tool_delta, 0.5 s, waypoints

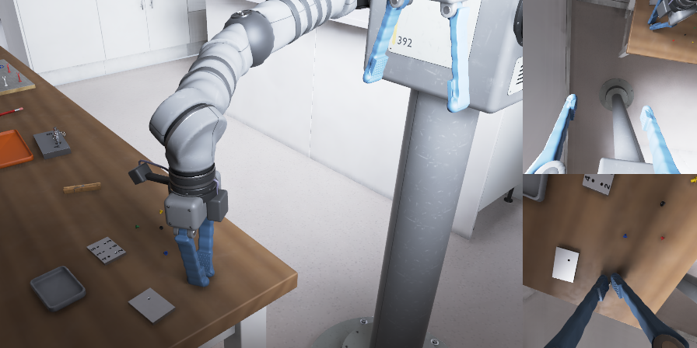R -95 507 570, 0 100 0, 28 0 96, 6. L 206 226 629, 0 100 0, -62 0 79, 124. Camera 519, 0 50 87, 100 0 0

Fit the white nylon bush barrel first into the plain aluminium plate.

R492501482500500500517 L500500500
